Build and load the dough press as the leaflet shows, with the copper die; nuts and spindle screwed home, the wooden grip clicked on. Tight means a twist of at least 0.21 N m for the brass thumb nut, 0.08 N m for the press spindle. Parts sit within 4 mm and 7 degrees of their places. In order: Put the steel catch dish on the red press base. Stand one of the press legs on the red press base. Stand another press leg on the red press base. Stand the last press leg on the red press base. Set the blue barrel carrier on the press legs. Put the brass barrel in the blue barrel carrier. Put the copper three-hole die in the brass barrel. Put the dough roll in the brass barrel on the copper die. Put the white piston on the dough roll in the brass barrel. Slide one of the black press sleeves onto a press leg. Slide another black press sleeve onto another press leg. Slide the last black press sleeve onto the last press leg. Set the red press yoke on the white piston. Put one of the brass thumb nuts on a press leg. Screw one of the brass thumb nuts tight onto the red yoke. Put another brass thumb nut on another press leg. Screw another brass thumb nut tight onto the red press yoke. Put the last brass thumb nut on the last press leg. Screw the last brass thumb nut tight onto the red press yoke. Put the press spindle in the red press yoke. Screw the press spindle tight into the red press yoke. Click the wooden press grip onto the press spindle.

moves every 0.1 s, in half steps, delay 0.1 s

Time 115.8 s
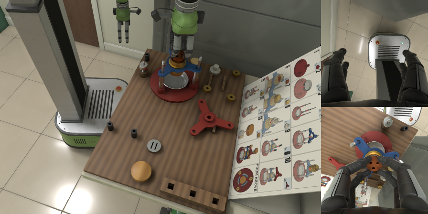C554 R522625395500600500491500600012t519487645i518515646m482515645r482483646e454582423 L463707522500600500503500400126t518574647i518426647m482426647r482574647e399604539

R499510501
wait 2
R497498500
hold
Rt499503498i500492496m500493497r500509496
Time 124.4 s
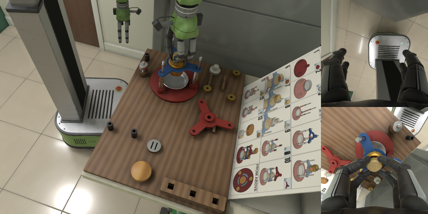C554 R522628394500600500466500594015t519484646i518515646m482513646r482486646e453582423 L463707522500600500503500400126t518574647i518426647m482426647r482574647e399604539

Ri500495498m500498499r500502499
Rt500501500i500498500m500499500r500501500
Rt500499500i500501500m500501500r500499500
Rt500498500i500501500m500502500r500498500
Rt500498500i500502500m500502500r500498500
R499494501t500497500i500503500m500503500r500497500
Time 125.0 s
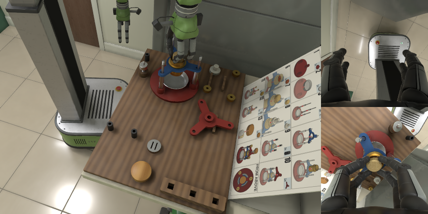C554 R522628394500600500466500594018t519483646i518517646m482514646r482486646e453582423 L463707522500600500503500400126t518574647i518426647m482426647r482574647e399604539

R499476501t500494500i500506500m500508500r500492500
R503456503t500493500i500506500m500509500r500490500
R519432509t500496500r500492500
R537418518r500497500
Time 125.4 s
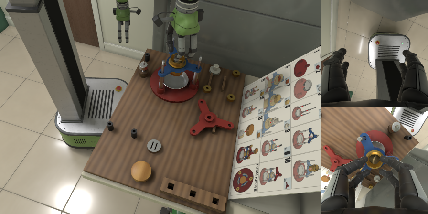C554 R522624394500600500466500594029t519477647i518521646m482520646r482479646e454580423 L463707522500600500503500400126t518574647i518426647m482426647r482574647e399604539

R566424532t500501500
R591446541
R604478547e588468500
R608506549e586484504 Le499498499
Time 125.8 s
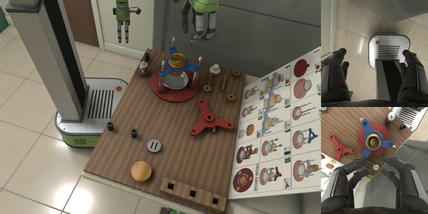C554 R535609400500600500465500594032t519476647i518524647m482524646r482476646e466570422 L463706522500600500503500400126t518574647i518426647m482426647r482574647e399604539

R602536546e581506507 Le501500499
R592560542
R573584536
R555600526
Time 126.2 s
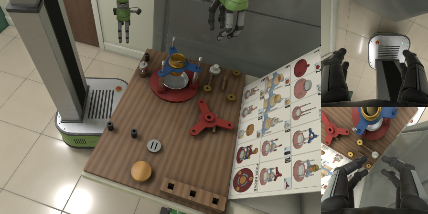C554 R557616409498600500465499594032t519476647i518524647m482524646r482476646e484569423 L464707522500600500503500400126t518574647i518426647m482426647r482574647e399604539

R533610517
R516608509
R503588503
R497560500
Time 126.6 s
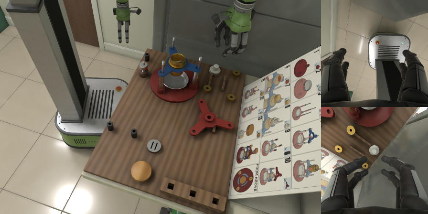C554 R565637413498600500465499594032t519476647i518524647m482524646r482476646e490577424 L463707522500600500503500400126t518574647i518426647m482426647r482574647e399604539

R497530500
R497510500
hold
hold
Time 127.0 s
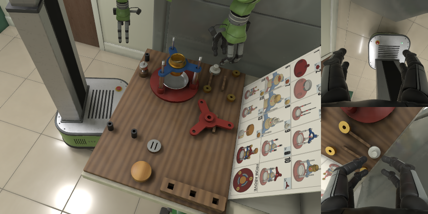C554 R566645413500600500466500594032t519476647i518524647m482524646r482476646e489580424 L463707522500600500503500400126t518574647i518426647m482426647r482574647e399604539

R497524500
R497546500
R497550500
R500538500
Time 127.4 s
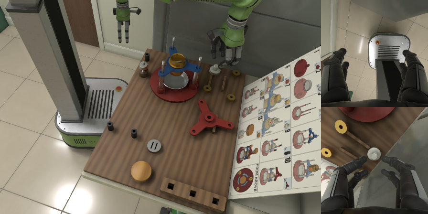C554 R565650413500600500466500594032t519476647i518524647m482524646r482476646e489582424 L463707522500600500503500400126t518574647i518426647m482426647r482574647e399604539

R497522500
hold
hold
hold
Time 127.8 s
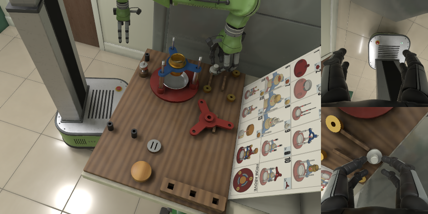C554 R565655413500600500466500594032t519476647i518524647m482524646r482476646e490583424 L463707522500600500503500400126t518574647i518426647m482426647r482574647e399604539

hold
hold
Rt500506500i500494500m500495500r500505500
Rt500511500i500489500m500489500r500510500
Rt500512500i500488500m500489500r500511500
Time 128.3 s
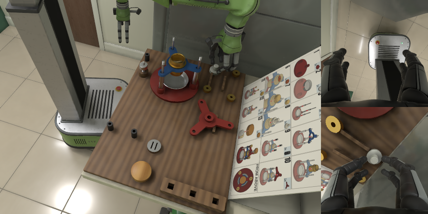C554 R565655413500600500466500594030t519477647i518523647m482523646r482477646e489583424 L463707522500600500503500400126t518574647i518426647m482426647r482574647e399604539

Rt500501500i500498500m500498500r500502500
Rt500505497i500492496m500493497r500507497
Rt500510495i500484493m500487494r500513494
Rt500514494i500481491m500482492r500518492
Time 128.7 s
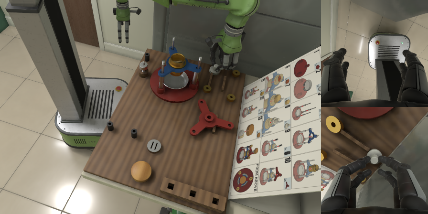C554 R565655413500600500466500594016t519484647i518516647m482515646r482485646e489583424 L463707522500600500503500400126t518574647i518426647m482426647r482574647e399604539

Rr500513495
R499484501t500514495i500482493
R497460500m500492497
R493426496
